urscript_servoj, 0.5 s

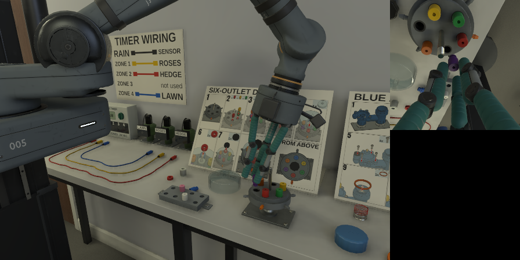R joints -33 -9 51 90 -14 66 142, 425 327 113, -25 -15 -96, 85 -51 -14, 19. Torso joints 825. Base. Camera 614 -211 388, -52 81 -28, 85 53 -4
servoj([-0.5806, -0.1656, 0.8951, 1.5640, -0.2366, 1.1435, 2.4780])
rq_move(218)
set_torso([0.825])
set_base([0.000, 0.000, 0.0000])

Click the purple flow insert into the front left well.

servoj([-0.5915, -0.1740, 0.9087, 1.6066, -0.2001, 1.0222, 2.5325])
rq_move(220)
